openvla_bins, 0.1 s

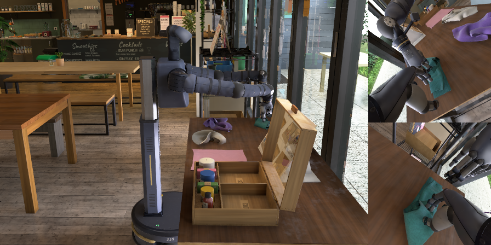R 518 -18 2393, -1 100 10, 16 -10 98, 20, tips 15 29 124, 23 65 125, 6 64 125, -10 41 63, -22 39 58. L 528 -116 2517, 2 95 30, 5 -30 95, 50, tips 15 -14 125, 24 -79 125, 6 -80 126, -10 -40 66, -21 -39 60. Base. Camera 743, -2 -95 -30

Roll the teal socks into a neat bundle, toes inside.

128 128 128 128 128 128 48 128 128 128 128 128 128 128 128 128 128 127 128 128 128 128 128 128 128 128 128 128 133 128 128 128 128 128 128 128 128 128 128 128 128 128 128 128 128 128 128
